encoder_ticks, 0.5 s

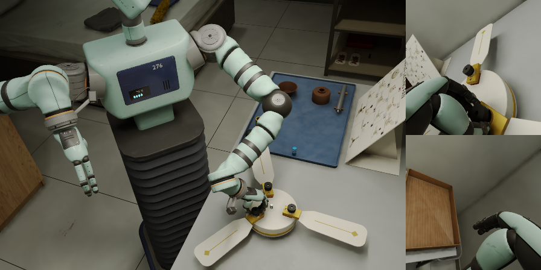R joints 99 79 -64 109 118 -101 85, 471 -240 1336, 0 0 -100, 100 0 0, 81, tips 13 -10 103, 18 89 104, 3 90 105. L joints 63 34 -85 89 100 -130 -158, 435 185 902, -1 0 -100, -13 -99 0, 26, tips 13 -20 104, 18 -59 106, 3 -58 105. Torso joints 372. Base. Camera 1104 -167 1938, -71 22 -67, 38 92 -10
3178,2949,1321,3284,3387,896,3016,81,13,-10,103,18,89,104,3,90,105,2770,2433,1076,3060,3187,572,247,26,13,-20,104,18,-59,106,3,-58,105,372,0,0,2048

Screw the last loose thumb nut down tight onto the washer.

3177,2949,1321,3284,3386,897,3015,81,13,-10,103,18,89,104,3,90,105,2787,2414,1070,3003,3265,568,333,35,13,-15,104,18,-64,106,3,-63,105,372,0,0,2048
